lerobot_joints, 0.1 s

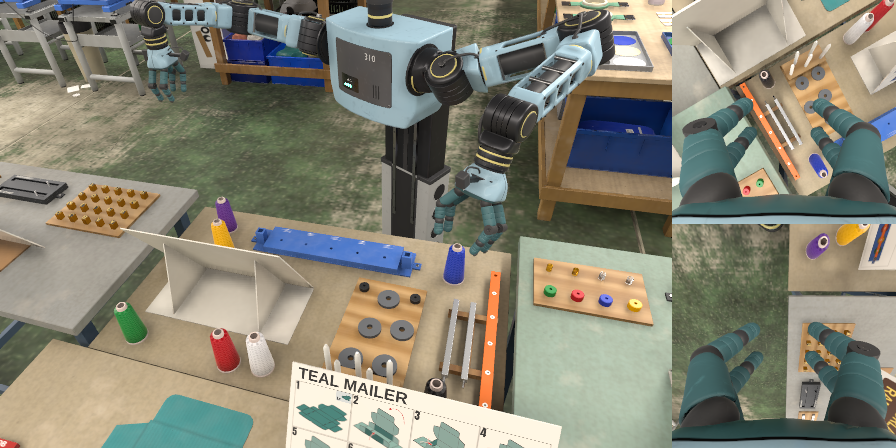R joints 112 80 -95 89 94 -106 -21, 435 -479 410, 0 0 -100, 86 51 0, 49, tips 19 -33 131, 19 33 131, -19 33 131, -19 -33 131. L joints 53 127 -56 122 -69 55 -91, 363 495 386, 44 -1 -90, -1 -100 0, 61, tips 19 38 131, 19 -40 131, -19 -40 131, -19 40 131. Torso joints 830. Base. Camera 939 844 968, -49 -60 -64, -74 67 -7
{"right_j1.pos": 111.9, "right_j2.pos": 79.9, "right_j3.pos": -95.3, "right_j4.pos": 89.3, "right_j5.pos": 93.7, "right_j6.pos": -106.2, "right_j7.pos": -21.0, "right_grip.pos": 44, "right_thumb_x.pos": 18.6, "right_thumb_y.pos": -32.6, "right_thumb_z.pos": 130.8, "right_index_x.pos": 18.6, "right_index_y.pos": 32.8, "right_index_z.pos": 131.0, "right_middle_x.pos": -18.6, "right_middle_y.pos": 32.8, "right_middle_z.pos": 131.0, "right_ring_x.pos": -18.6, "right_ring_y.pos": -32.8, "right_ring_z.pos": 131.0, "left_j1.pos": 52.7, "left_j2.pos": 127.3, "left_j3.pos": -55.6, "left_j4.pos": 121.8, "left_j5.pos": -69.3, "left_j6.pos": 55.4, "left_j7.pos": -91.1, "left_grip.pos": 55, "left_thumb_x.pos": 18.6, "left_thumb_y.pos": 37.6, "left_thumb_z.pos": 131.4, "left_index_x.pos": 18.6, "left_index_y.pos": -40.1, "left_index_z.pos": 131.4, "left_middle_x.pos": -18.6, "left_middle_y.pos": -40.1, "left_middle_z.pos": 131.4, "left_ring_x.pos": -18.6, "left_ring_y.pos": 40.0, "left_ring_z.pos": 131.5, "t1.pos": 830.1, "forward.pos": 0.0, "left.pos": 0.0, "turn_left.pos": 0.0}

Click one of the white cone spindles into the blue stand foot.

{"right_j1.pos": 111.9, "right_j2.pos": 79.9, "right_j3.pos": -95.4, "right_j4.pos": 89.3, "right_j5.pos": 93.6, "right_j6.pos": -106.2, "right_j7.pos": -20.9, "right_grip.pos": 44, "right_thumb_x.pos": 18.6, "right_thumb_y.pos": -32.8, "right_thumb_z.pos": 130.8, "right_index_x.pos": 18.6, "right_index_y.pos": 33.2, "right_index_z.pos": 131.1, "right_middle_x.pos": -18.6, "right_middle_y.pos": 33.2, "right_middle_z.pos": 131.1, "right_ring_x.pos": -18.6, "right_ring_y.pos": -33.1, "right_ring_z.pos": 131.1, "left_j1.pos": 57.3, "left_j2.pos": 128.8, "left_j3.pos": -68.9, "left_j4.pos": 124.4, "left_j5.pos": -72.8, "left_j6.pos": 37.1, "left_j7.pos": -95.1, "left_grip.pos": 37, "left_thumb_x.pos": 18.6, "left_thumb_y.pos": 25.6, "left_thumb_z.pos": 131.4, "left_index_x.pos": 18.6, "left_index_y.pos": -28.6, "left_index_z.pos": 131.4, "left_middle_x.pos": -18.6, "left_middle_y.pos": -28.6, "left_middle_z.pos": 131.4, "left_ring_x.pos": -18.6, "left_ring_y.pos": 28.5, "left_ring_z.pos": 131.5, "t1.pos": 830.1, "forward.pos": -0.1, "left.pos": -0.1, "turn_left.pos": 0.0}
